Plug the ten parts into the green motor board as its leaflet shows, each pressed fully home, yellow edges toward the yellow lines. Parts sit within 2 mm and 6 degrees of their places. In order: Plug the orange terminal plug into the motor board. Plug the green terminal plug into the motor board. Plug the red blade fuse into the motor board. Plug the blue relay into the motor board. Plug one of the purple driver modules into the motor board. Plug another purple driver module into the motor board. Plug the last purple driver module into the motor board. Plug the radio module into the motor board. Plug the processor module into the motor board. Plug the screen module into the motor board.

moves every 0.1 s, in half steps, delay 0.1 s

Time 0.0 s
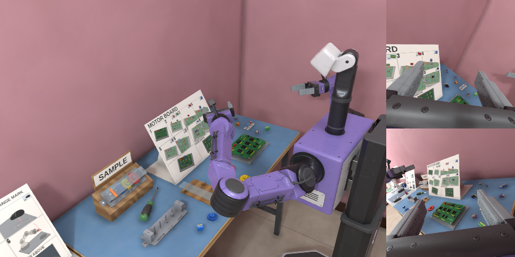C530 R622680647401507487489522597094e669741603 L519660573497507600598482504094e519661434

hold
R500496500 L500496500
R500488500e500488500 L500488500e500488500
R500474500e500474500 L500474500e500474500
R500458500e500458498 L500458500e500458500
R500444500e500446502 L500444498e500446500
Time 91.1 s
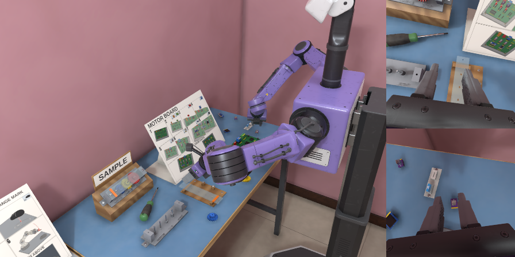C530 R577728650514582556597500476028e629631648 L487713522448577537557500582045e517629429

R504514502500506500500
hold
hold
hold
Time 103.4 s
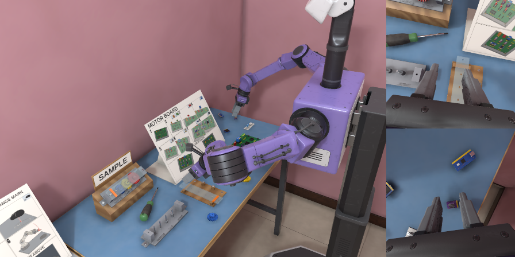C530 R551733688466594502506500600034e627635647 L487713522448577537557500582045e517629429

R500516500500500500497
hold
R500504498500500500497
hold
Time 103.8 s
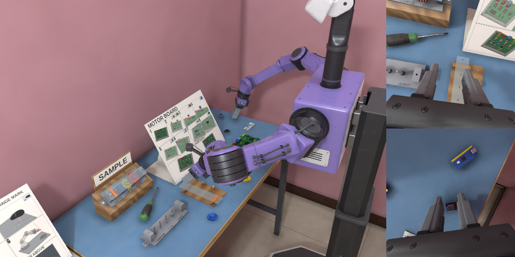C530 R551737688466594502506500600024e626638647 L487713522448577537557500582045e517629429

R500500500500500500497
R500500500
R500500500500500500497
hold
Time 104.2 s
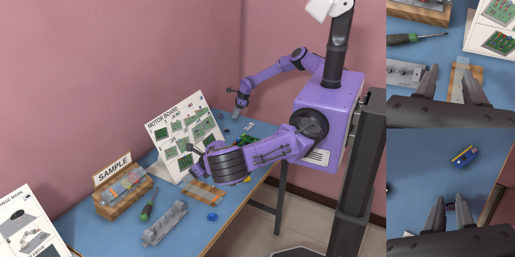C530 R551737688466594502506500600022e626638647 L487713522448577537557500582045e517629429

R500500500500500500497
hold
R500500500500500500497
hold
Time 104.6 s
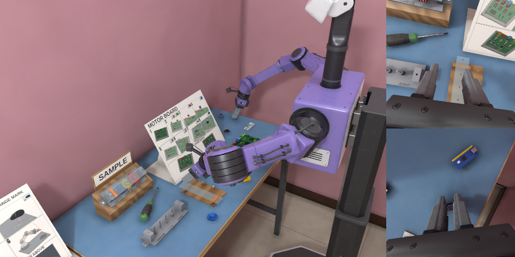C530 R551737688466594502506500600016e626638647 L487713522448577537557500582045e517629429

R500500500500500500497
hold
R500500500500500500497
hold
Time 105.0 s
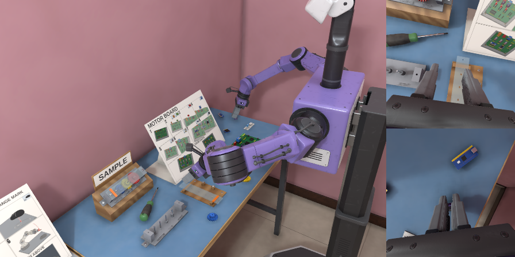C530 R551737688466594502506500600010e626638647 L487713522448577537557500582045e517629429

hold
R500478500500506500496
R500458498500514500500
R501442492500528500500
R504438482500540500504
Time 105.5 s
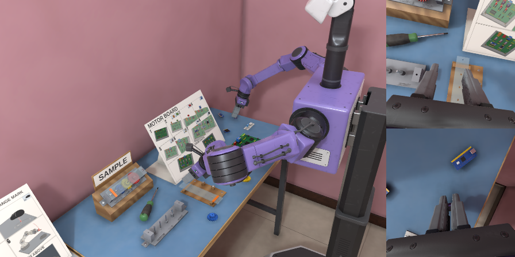C530 R550735688466594503508500600010e626636647 L487713522448577536557500582045e517629429

R505442468500548500500e513422495
R506448456500552500490
R507458446500554498500
R510468441500554498500
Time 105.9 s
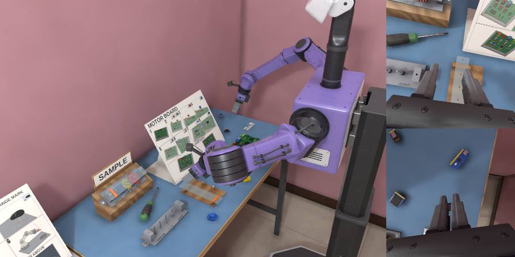C530 R551726684467594511530500595010e629625647 L487713522448577537557500582045e517629429

R510476437500554498500
R512482435500556500500
R512486435500556500500
R512488435500556500500
